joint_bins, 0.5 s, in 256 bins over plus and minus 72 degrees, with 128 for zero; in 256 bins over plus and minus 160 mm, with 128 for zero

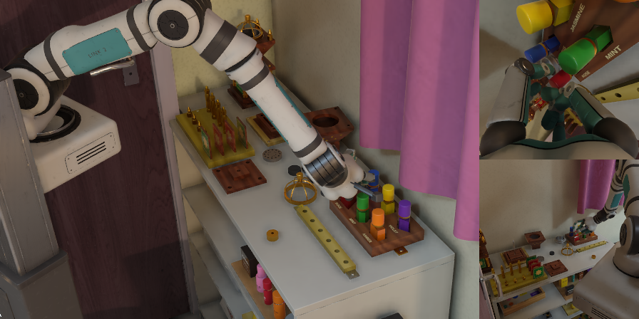R joints 58 59 87 -111 -49 -62, 538 -425 88, 67 26 -69, -54 81 -22, 31, tips 0 -27 146, -22 7 87, -9 -14 111, -16 21 147, -39 -13 146. Torso joints 766. Base. Camera -594 -1286 1115, 57 61 -55, 69 -72 -8

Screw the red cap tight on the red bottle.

128 128 128 128 128 128 11 128 137 128 128 128 128 128 128 128 134 120 128 128 128 128 128 128 128 128
